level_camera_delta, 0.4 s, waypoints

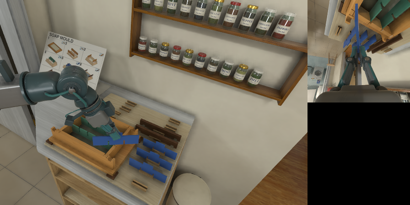R -70 457 409, 46 88 7, -16 0 99, 3. Camera 639, 8 60 80, 99 -13 0

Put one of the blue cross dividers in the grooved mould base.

R409502576501436500497
